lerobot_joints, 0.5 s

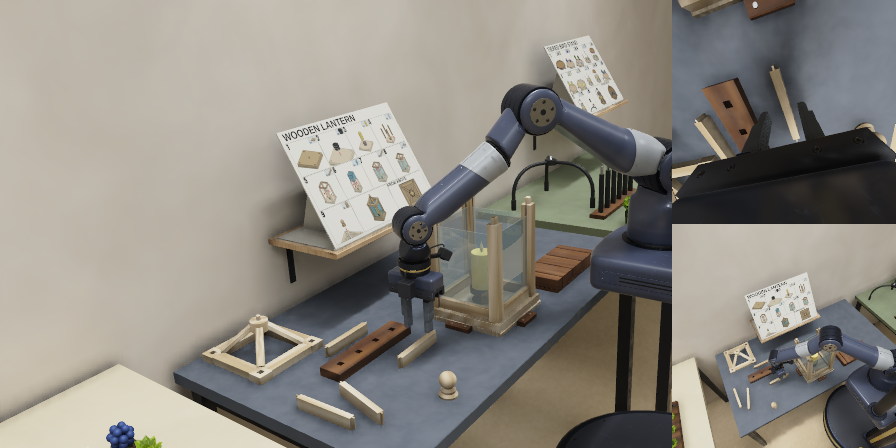R joints -55 68 54 0 58 -36, 399 489 788, 0 -1 -100, -100 -2 0, 41. Torso joints 494. Base. Camera -384 1561 1462, 65 -70 -31, -75 -65 -9
{"j1.pos": -55.3, "j2.pos": 67.5, "j3.pos": 54.5, "j4.pos": -0.2, "j5.pos": 58.1, "j6.pos": -36.0, "grip.pos": 37, "t1.pos": 493.6, "forward.pos": 0.0, "left.pos": 0.0, "turn_left.pos": 0.0}

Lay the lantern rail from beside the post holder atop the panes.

{"j1.pos": -55.4, "j2.pos": 72.5, "j3.pos": 52.9, "j4.pos": -0.3, "j5.pos": 54.6, "j6.pos": -35.8, "grip.pos": 37, "t1.pos": 493.6, "forward.pos": 0.0, "left.pos": 0.0, "turn_left.pos": 0.0}
